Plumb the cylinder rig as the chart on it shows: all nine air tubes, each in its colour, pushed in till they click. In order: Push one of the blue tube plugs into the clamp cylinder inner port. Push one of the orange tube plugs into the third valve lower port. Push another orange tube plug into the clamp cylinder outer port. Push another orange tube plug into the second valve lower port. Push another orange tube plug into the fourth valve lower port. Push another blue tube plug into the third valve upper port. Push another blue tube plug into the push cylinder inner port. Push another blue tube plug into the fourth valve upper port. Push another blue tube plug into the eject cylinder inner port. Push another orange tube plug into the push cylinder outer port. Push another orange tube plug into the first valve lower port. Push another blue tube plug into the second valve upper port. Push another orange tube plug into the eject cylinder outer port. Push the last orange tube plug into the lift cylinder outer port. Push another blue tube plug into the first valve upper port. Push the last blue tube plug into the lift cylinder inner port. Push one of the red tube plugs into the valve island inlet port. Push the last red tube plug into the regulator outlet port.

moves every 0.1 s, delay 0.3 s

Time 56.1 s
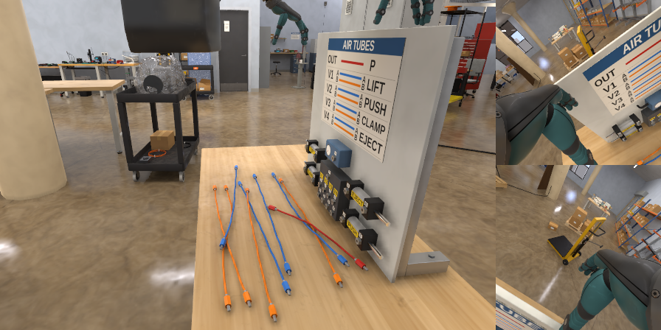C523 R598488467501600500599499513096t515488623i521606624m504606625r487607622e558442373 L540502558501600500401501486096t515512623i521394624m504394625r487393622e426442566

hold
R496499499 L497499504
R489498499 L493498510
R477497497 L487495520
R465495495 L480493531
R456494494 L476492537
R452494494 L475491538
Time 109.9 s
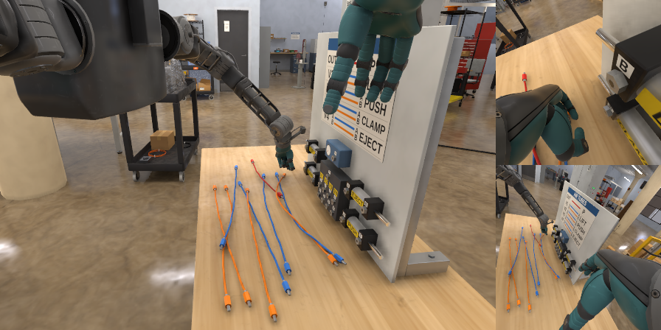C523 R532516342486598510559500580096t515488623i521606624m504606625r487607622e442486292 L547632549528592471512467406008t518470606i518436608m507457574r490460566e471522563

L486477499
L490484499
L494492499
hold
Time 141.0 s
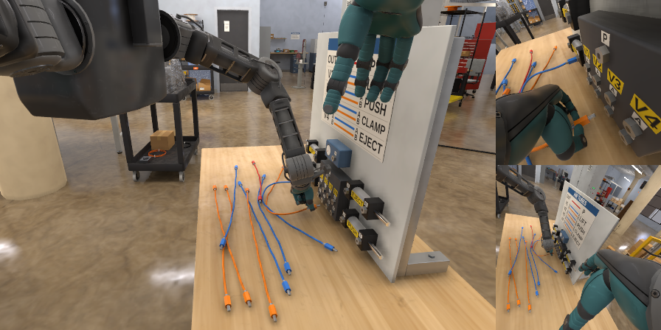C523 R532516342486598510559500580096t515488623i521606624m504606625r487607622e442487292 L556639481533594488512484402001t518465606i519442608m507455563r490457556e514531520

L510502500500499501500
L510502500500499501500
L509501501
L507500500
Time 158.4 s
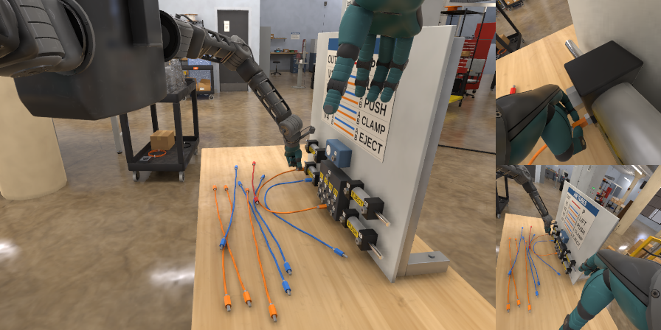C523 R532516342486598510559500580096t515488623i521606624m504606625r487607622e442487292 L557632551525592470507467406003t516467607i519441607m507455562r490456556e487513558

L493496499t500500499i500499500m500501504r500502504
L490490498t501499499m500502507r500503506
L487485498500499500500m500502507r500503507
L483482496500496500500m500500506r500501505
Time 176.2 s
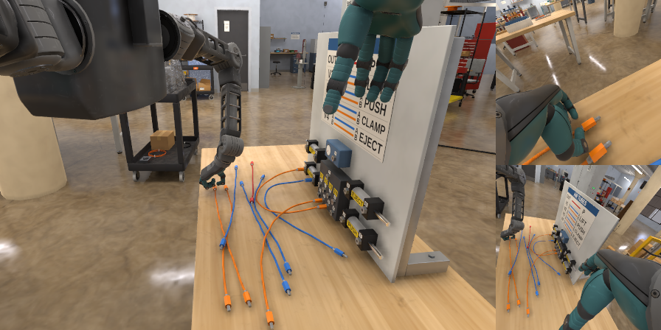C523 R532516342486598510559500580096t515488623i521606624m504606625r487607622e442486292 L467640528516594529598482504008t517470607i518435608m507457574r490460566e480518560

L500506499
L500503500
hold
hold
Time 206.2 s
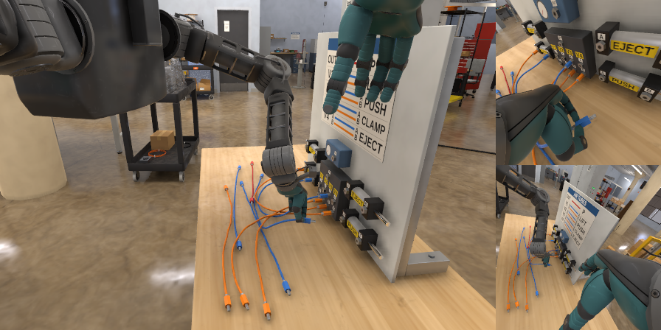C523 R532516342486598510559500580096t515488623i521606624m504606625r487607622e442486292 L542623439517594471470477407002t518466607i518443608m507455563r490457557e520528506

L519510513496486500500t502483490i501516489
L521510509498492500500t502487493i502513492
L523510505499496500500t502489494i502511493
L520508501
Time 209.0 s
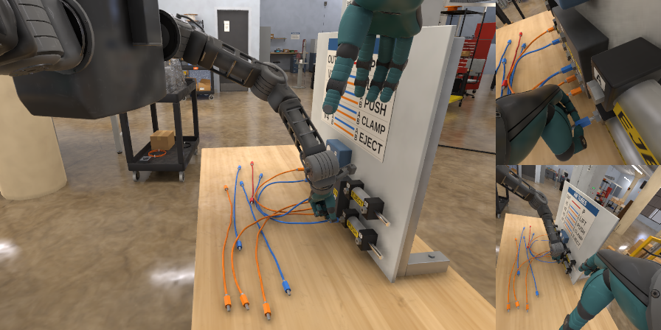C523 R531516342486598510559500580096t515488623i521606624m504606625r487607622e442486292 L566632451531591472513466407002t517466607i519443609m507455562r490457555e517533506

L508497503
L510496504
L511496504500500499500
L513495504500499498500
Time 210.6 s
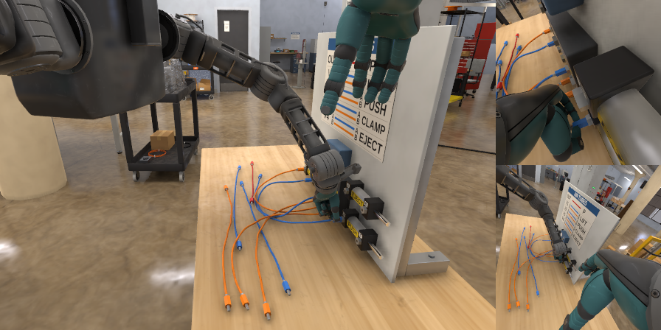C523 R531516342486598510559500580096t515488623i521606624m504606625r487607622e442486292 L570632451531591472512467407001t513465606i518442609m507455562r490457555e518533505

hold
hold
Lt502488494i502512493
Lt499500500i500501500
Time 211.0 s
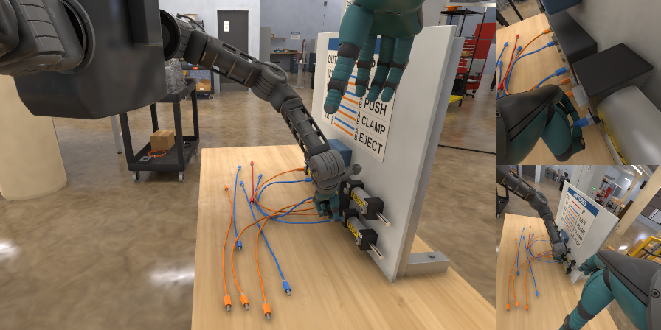C523 R532516342486599510559500580096t515488623i521606624m504606625r487607622e442486292 L569632451530591471512467406001t515465606i518442609m507455562r490457555e518533505

L497502499t500502500i500498500
Lt501505501i500496500
Lt501506501i499492499m500501503r500501503
Lt501506501m500501506r500501505
Lt502500499i500497499m500500507r500501505
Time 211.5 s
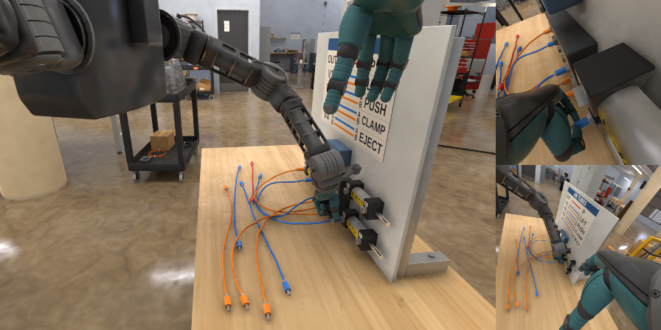C523 R532516342486598510559500580096t515488623i521606624m504606625r487607622e442486292 L569632451529591471512467406004t515467606i518441609m507455562r490457555e518533505

Li500501499m500500506r500501506
Lm500500506r500501505
Li500501500r500501504
hold
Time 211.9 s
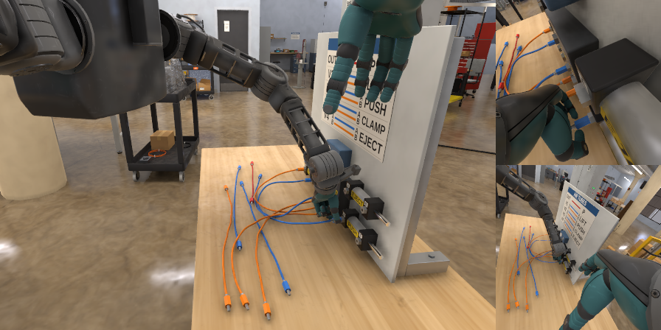C523 R532516342486598510559500580096t515488623i521606624m504606625r487607622e442486292 L569632451529591471512467406011t517472607i518435608m507456569r490458561e518533505

hold
L498499500
L496498499
L492494499m500500501
L488488499
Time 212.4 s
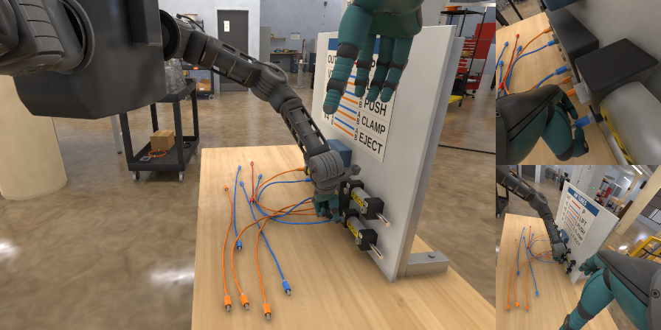C523 R532516342486598510559500580096t515488623i521606624m504606625r487607622e442486292 L569632451529591471512467406009t517470606i518436608m507456573r490460565e518533505

L485484502500499500500
L482482506501496500500
L478485513502491501500e499492516
L475490520503487501500e498493517
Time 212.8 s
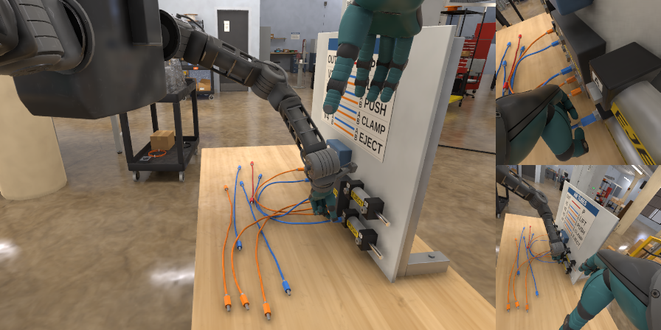C523 R532516342486598510559500580096t515488623i521606624m504606625r487607622e442486292 L565629450529591471512467406009t517470606i518436608m507456574r490460566e518532507

L473494526503484501500
L472496528503483501500
L472497529504483502500
L473497529504482502500
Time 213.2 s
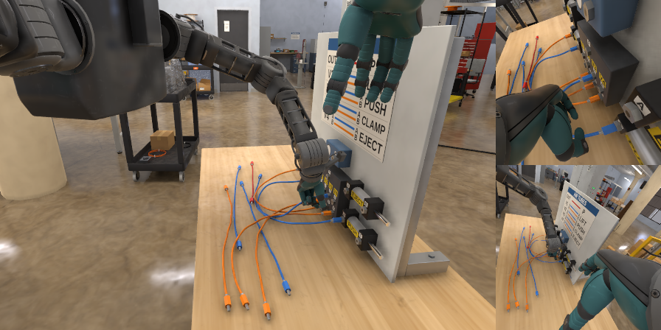C523 R532516342486598510559500580096t515488623i521606624m504606625r487607622e442487292 L556623456532592477523469408009t517470606i518436608m507456574r490460566e517529515

L474498529504482502500
L475500529504482502500
L477501529503482502500
L479502530503483502500
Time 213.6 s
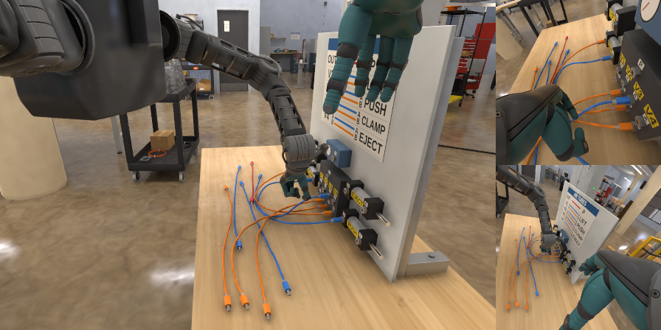C523 R532516342486598510559500580096t515488623i521606624m504606625r487607622e442487292 L544622469535593490547473416009t517470606i518436608m507456574r490460566e513528524

L479504530503483503500
L480504529503482503500
L480504530503482503500
L481504530503482503500
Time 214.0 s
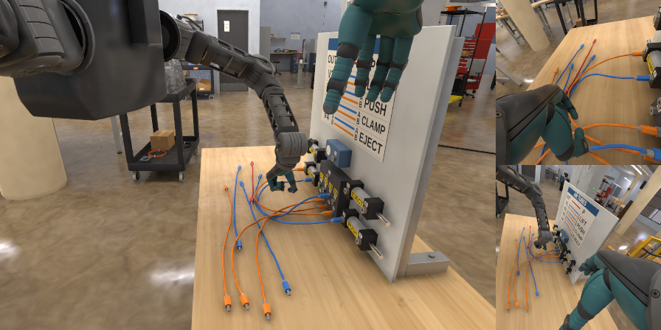C523 R532516342486598510559500580096t515488623i521606624m504606625r487607622e442487292 L533622482533594504568479430009t517470606i518436608m507456574r490460566e508528532

L481504530502482504500
L480503530502483504500
L479504530502483503500
L479505530501482503500
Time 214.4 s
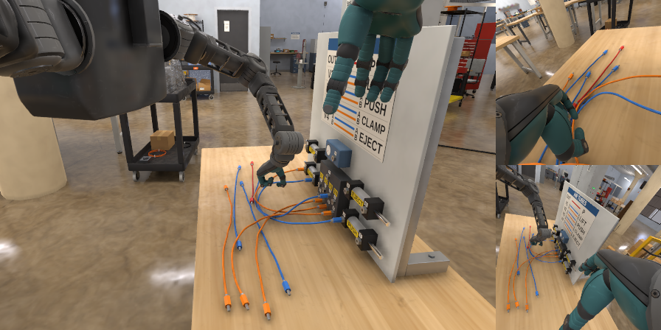C523 R532516342486598510559500580096t515488623i521606624m504606625r487607622e442487292 L524624496527595516585484450009t517470606i518436608m507456574r490460566e502527540

L478505530501482504500
L478505530501483504500
L477505529501483504500
L477505530501482504500
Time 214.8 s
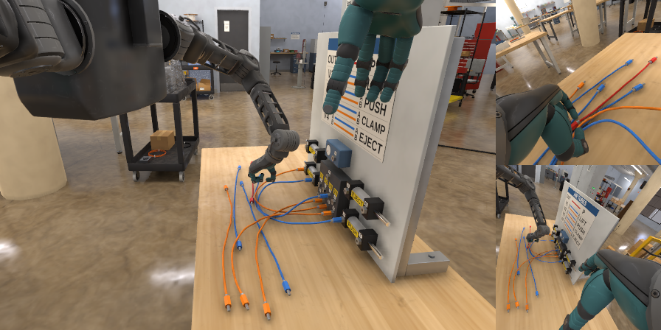C523 R532516342486598510559500580096t515488623i521606624m504606625r487607622e442487292 L515626509517596524596490474009t517470606i518436608m507456574r490460566e495525548

L478506530500482504500
L479507528500484503500
L483511523500487503500
L488516516500491502500
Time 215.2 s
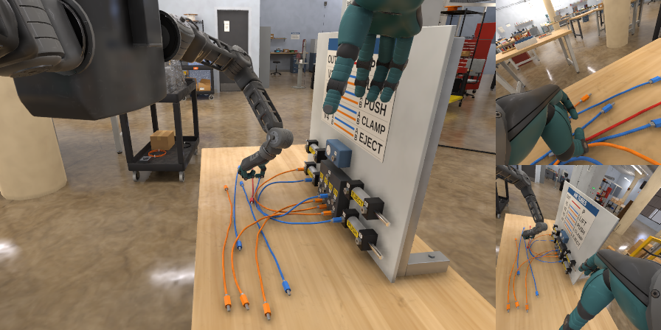C523 R532516342486598510559500580096t515488623i521606624m504606625r487607622e442487292 L504628522504596528600495501009t517470606i518436608m507456574r490460566e487521555

L494518509500495501500
L497515503
L500510500500499500500
hold
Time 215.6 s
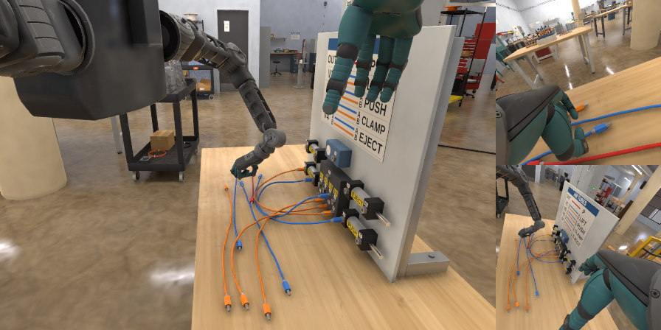C523 R532516342486598510559500580096t515488623i521606624m504606625r487607622e442487292 L496633532495596528598499520009t517470606i518436608m507456574r490460566e483520559

hold
hold
L499502504500501500500
L498506509500503500500e502499499
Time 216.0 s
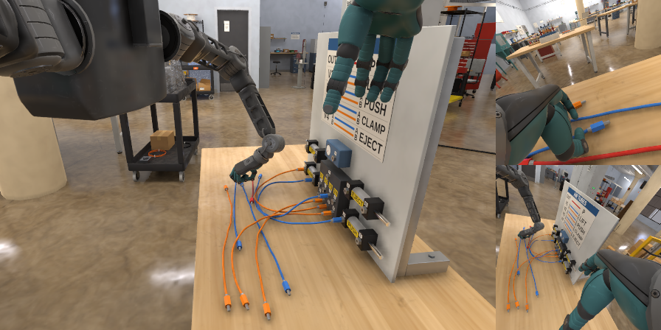C523 R532516342486598510559500580096t515488623i521606624m504606625r487607622e442487292 L496637533494596528597500523009t517470606i518436608m507456574r490460566e484522557

L497510513500503500500
L498512513500503500500
L498513510
L499512504500501500500
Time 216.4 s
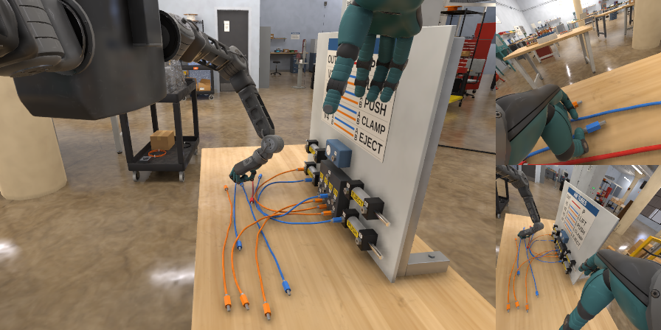C523 R532516342486598510559500580096t515488623i521606624m504606625r487607622e442487292 L495639536494596528598500520009t517470606i518436608m507456574r490460566e484522557

L500509500
L500506500
L500503500
hold
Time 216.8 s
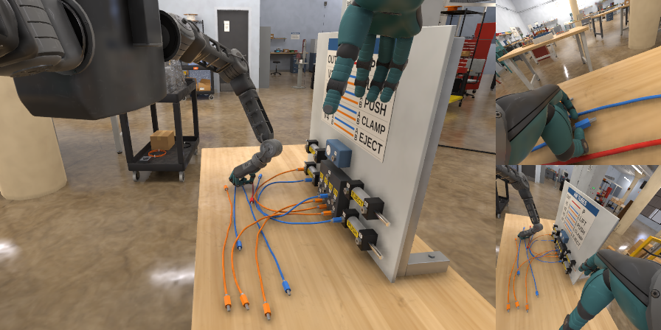C523 R532516342486598510559500580096t515488623i521606624m504606625r487607622e442487292 L494644539495596528598500518009t517470606i518436608m507456574r490460566e485524556

hold
Lt500495500i500505500
hold
Li501505500
Li501505500
Lt501499499i501505498
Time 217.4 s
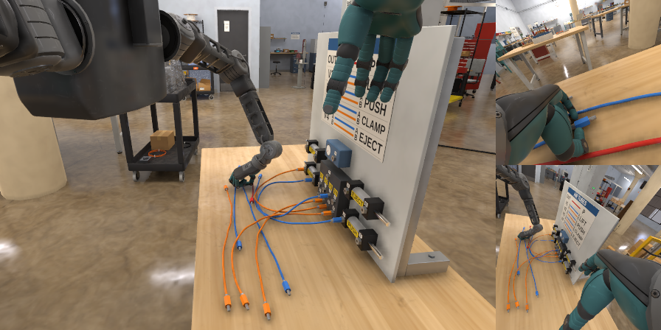C523 R532516342486598510559500580096t515488623i521606624m504606625r487607622e442487292 L494645539495596528598500518008t517469606i518436608m507456574r490460566e485525555

Lt501498498m500500498r500500499
Lt500497498i500505497r500500498
Lm500500498
Li501504499m500500498
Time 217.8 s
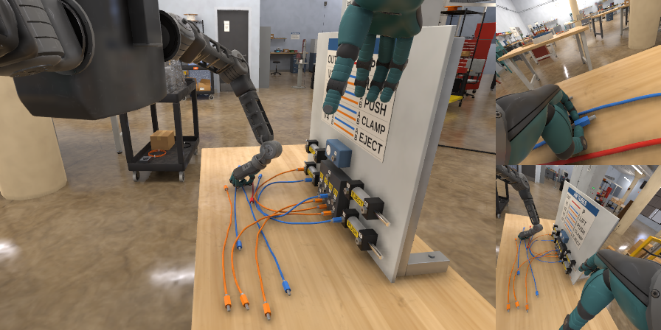C523 R531516342486598510559500580096t515488623i521606624m504606625r487607622e442487292 L494645539495596528598500518003t518467606i518440609m507456574r490460566e485525555

Lt500496498i501505498r500500499
Lt500495498m500500498
L501498500t500494498i501506498r500499499
L500494500
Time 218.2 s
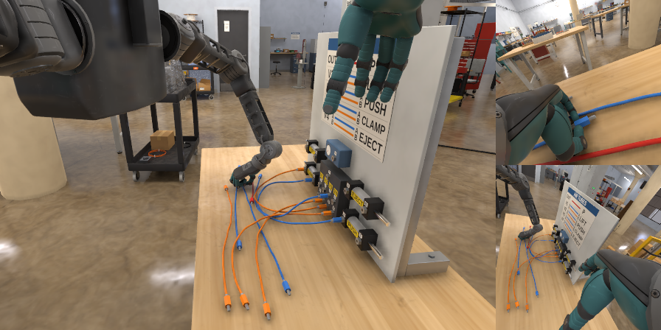C523 R532516342486598510559500580096t515488623i521606624m504606625r487607622e442487292 L494645539495596528598500518002t518466606i518441607m507456572r490460564e485525555

L502487498500502500500t500493497i501508497m500500499r500500499
L504480494500505501500t501492496i502509495r500500499
L510476486500510502500t501491496m500500498r500500498
L517476476501516504500i502510495m500500497r500499498
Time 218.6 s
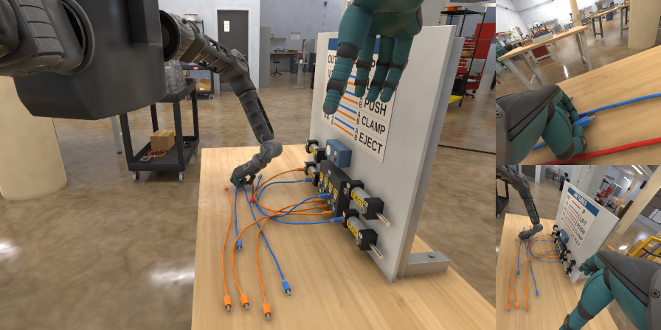C523 R532516342486598510559500580096t515488623i521606624m504606625r487607622e442487292 L495644539495596528598500518002t518466606i519442608m507456570r490459562e485525556

L522477467501520505500t501490495i501510494r500500497
L525478463501523505500t501489495i501511494m500500497r500499497
L526481463502525505500t501488494
L527484462503526505500i502512493m500500499
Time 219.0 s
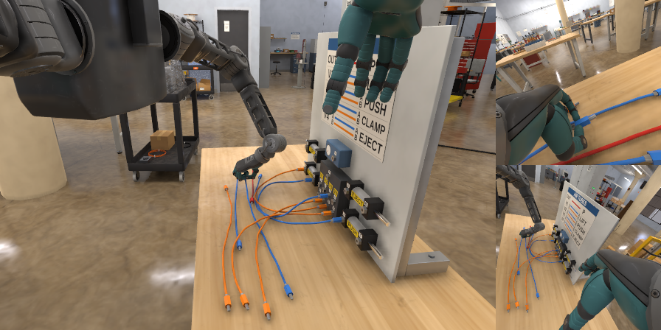C523 R531516342486598510559500580096t515488623i521606624m504606625r487607622e442487292 L499634533496596529600503503002t518466606i519442608m507456568r490459561e486522556

L527488461503526505500t501487493e531511465
L527492461504526505500i503513492m500500501r500500501
L528494462504526504500t501486492
L526495461504526504500i503514491e528506456
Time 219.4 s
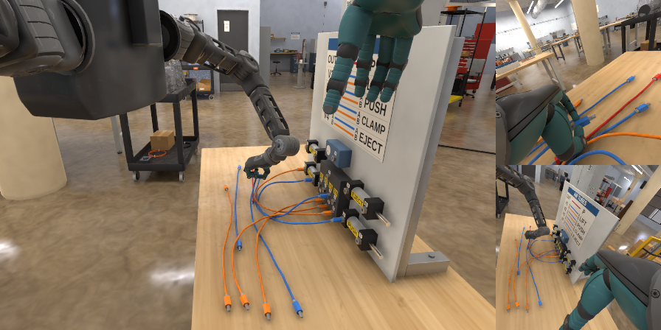C523 R532516342486598510559500580096t515488623i521606624m504606625r487607622e442487292 L511626517500595532594511467002t518466606i518442608m507456565r490458558e497527546

L526496461505526503500t501487493i503512492m500499498r500499498e531497450
L528497461505526502500t501489494i502511493e529493447
L528499462505526502500t501488494i501512493m500499498e521497450
L527502463505526502500t501489494i500511493e513502453
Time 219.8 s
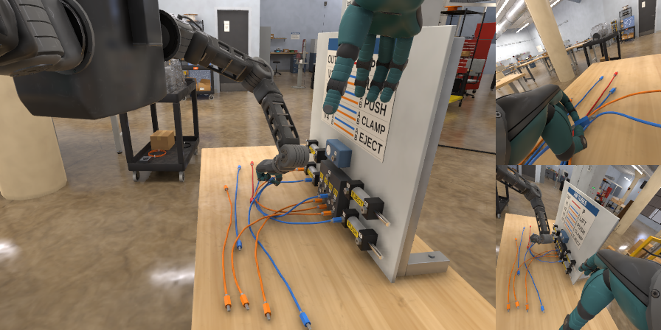C523 R531516342486598510559500580096t515488623i521606624m504606625r487607622e442486292 L523623500507593536573520435001t518466606i518442608m507456566r490458559e510530528

L526505463505525501500t501488494i501512493m500500499
L527505464505524500500t502486492i499514491
L527506471504521500500t502483490i501516489
L526507480503515500500t503481489i504518488
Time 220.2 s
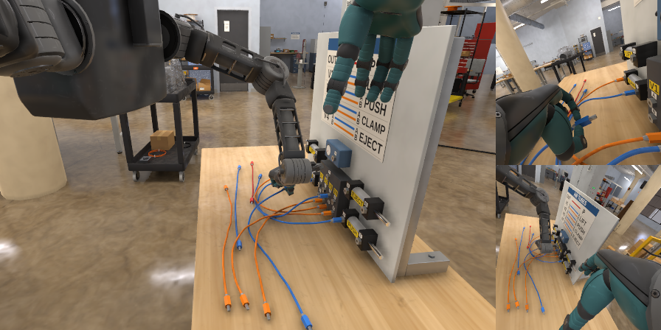C523 R532516342486598510559500580096t515488623i521606624m504606625r487607622e442486292 L536622484519590539542528414002t518466607i522442609m507455564r490457556e519529507

L525508490502509500500t503480488i504519487
L524509497i504519487
L520508502
L514505502t502482489i504516489
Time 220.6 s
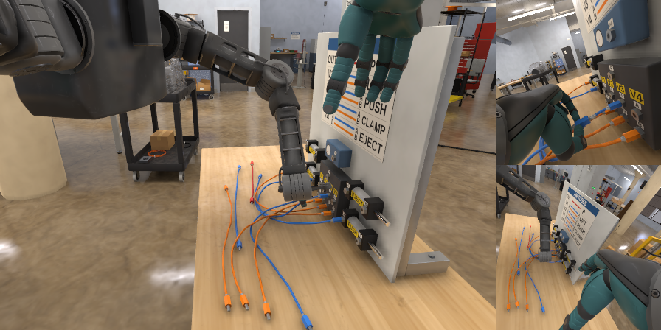C523 R532516342486598510559500580096t515488623i521606624m504606625r487607622e442486292 L548624471530588538515535407002t518466606i519442608m507455563r490457556e520531491

L508503501t502483490i503516490r499500499
L504501501t501487493i502512493m500500499
Lt501489494i502510494
hold
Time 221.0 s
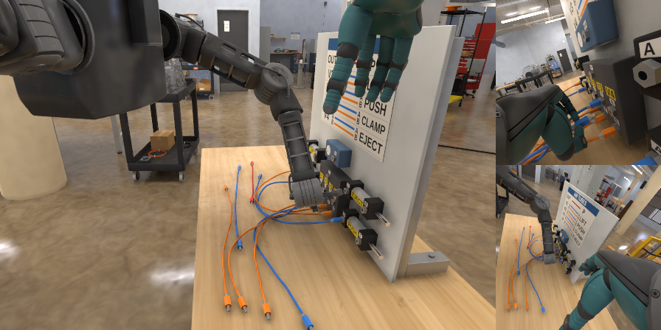C523 R532516342486598510559500580096t515488623i521606624m504606625r487607622e442486292 L557627471531588537512535407002t518466607i518442608m507455563r490457556e520533487

hold
L504500500499501501500
L508500501499502503500
L510499502499501504500
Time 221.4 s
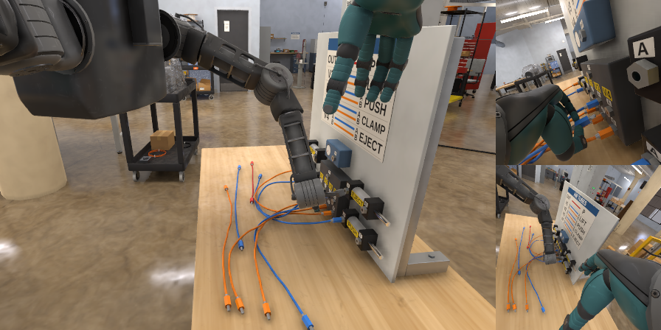C523 R532516342486598510559500580096t515488623i521606624m504606625r487607622e442486292 L558628471531588537512535407002t518466607i518442608m507455562r489457556e520533487

L510500501499501503500
L509500501
L507500501
L506499500
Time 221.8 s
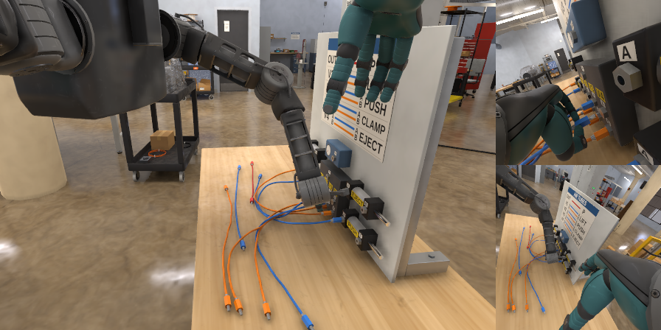C523 R532516342486598510559500580096t515488623i521606624m504606625r487607622e442486292 L561627472528589536509534407002t518466607i518442608m507455562r489457556e520532487

L505498500
L504498500
L504497500t501488493i502512493m500500501
Lt502485492i503514492
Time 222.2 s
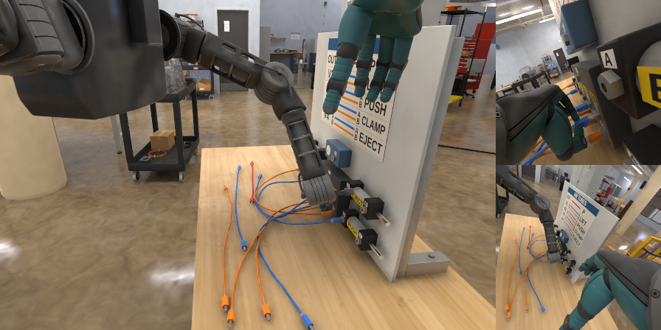C523 R531516342486598510559500580096t515488623i521606624m504606625r487607622e442486292 L564627472527590535508534406002t518466607i518442608m507455562r489457556e520532486

L503498500t503483490i504516490
Lt503481488i504518488
Lt503479487i504519486
Lt504477485i505521484
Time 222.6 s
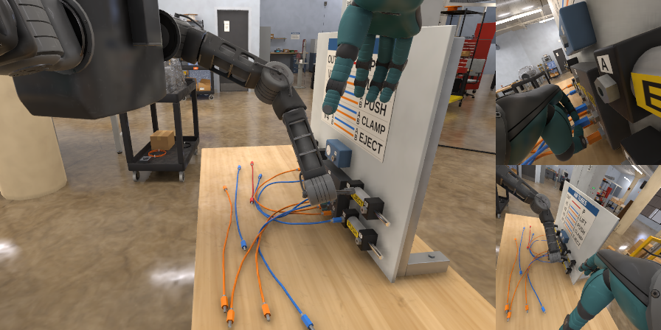C523 R531516342486598510559500580096t515488623i521606624m504606625r487607622e442486292 L564627472527590535508534406002t517466607i518442609m507455563r489457556e520532486

L504498500501499499500
L506496500
L508496501500499499500
L510495502500499498500
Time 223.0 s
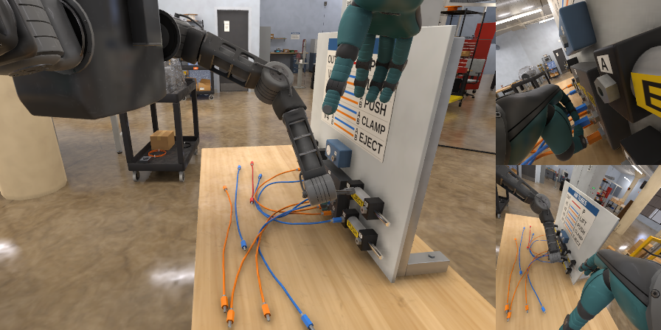C523 R531516342486598510559500580096t515488623i521606624m504606625r487607622e442486292 L564627472527590535508534406002t517465607i518442609m507455563r489457556e520532486

L510495502
L512495503
L514495503500500498500
L515495503
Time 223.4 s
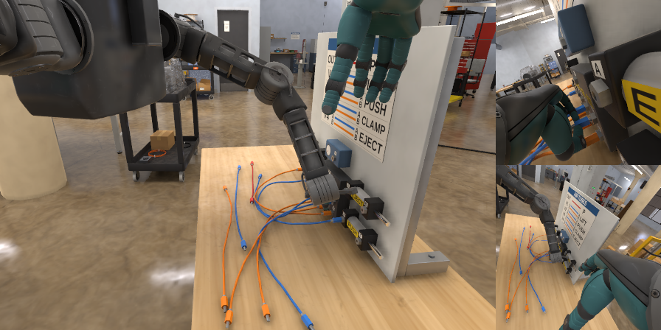C523 R531516342486598510559500580096t515488623i521606624m504606625r487607622e442486292 L565626472527589536509535407001t517465607i518442609m507455563r489457556e520532485

L515495504
L514495504500499498500
L515495504
hold
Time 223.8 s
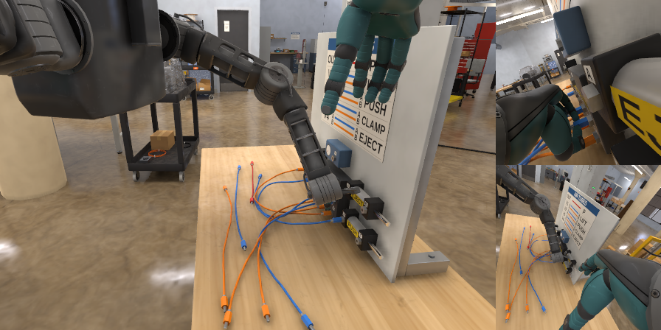C523 R531516342486598510559500580096t515488623i521606624m504606625r487607622e442486292 L567626472528589536509535407001t515465606i518442609m507455563r489457556e520532484

L510497503500500499500
L505498502500500500500
L501500501500500501500
L498502500
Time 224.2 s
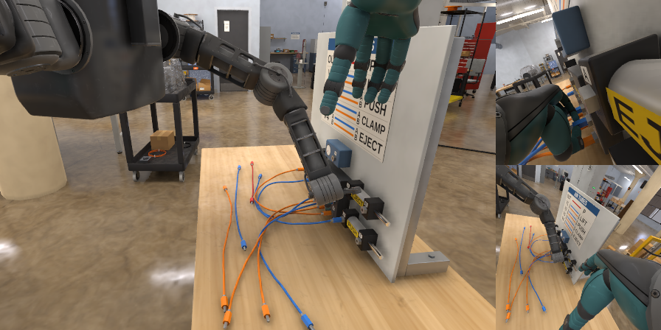C523 R531516342486598510559500580096t515488623i521606624m504606625r487607622e442486292 L568626472528589536510534407001t514465606i518442609m507455563r489457556e520532484

L498502500500500501500
Lt505478486
hold
hold
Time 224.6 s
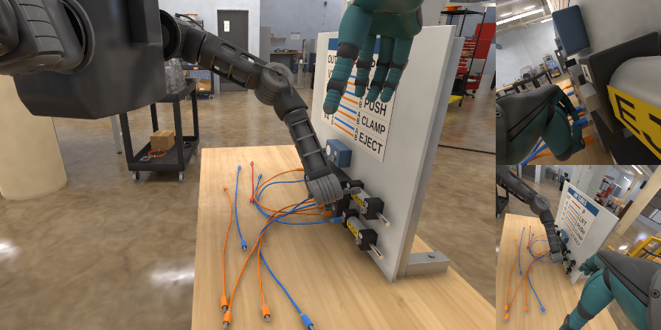C523 R532516342486598510559500580096t515488623i521606624m504606625r487607622e442486292 L567627472527589536510534407001t515465606i518442609m507455563r489457556e520532484

Lt502488494i502512493
L498501501t501500500i500501500
Lt500502500i500498500
Lt500504501i500496500
Lt500506500i499493499m500501503r500501502
Lt501506500m500501507r500501505
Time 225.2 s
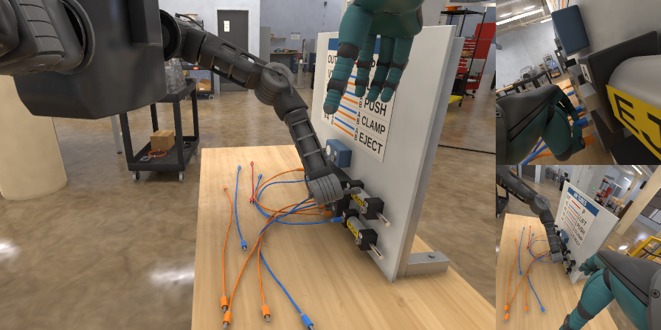C523 R532516342486599510559500580096t515488623i521606624m504606625r487607622e442486292 L567627472527590536509534407002t515465606i518442609m507455563r489457556e520532484

Lt502502499i500498499m500502507r500501506
Lt502499500m499500506r501501505
Lt501498500m499500504r501501505
Lm500500503r500501504
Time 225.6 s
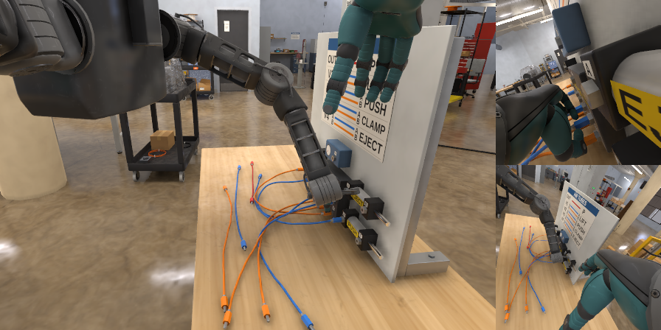C523 R531516342486598510559500580096t515488623i521606624m504606625r487607622e442486292 L567627472526590536509534407011t515472607i517435608m507456566r489458558e520532485

Lm500500502r500501503
hold
L498499500
L495498499
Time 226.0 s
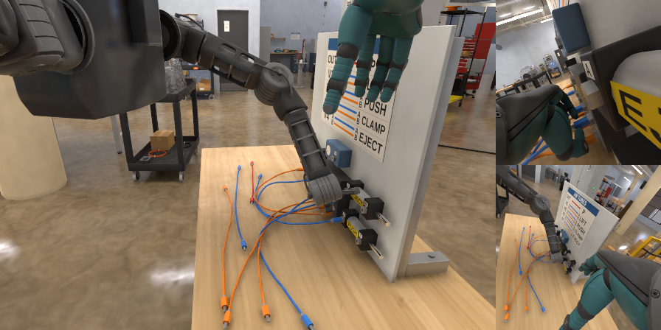C523 R532516342486598510559500580096t515488623i521606624m504606625r487607622e442486292 L567627472527590536509534407010t517471606i518435608m506457573r490459565e520532485

L492494499
L489488499501500501500
L485484495500502501500
L482483488499504500500
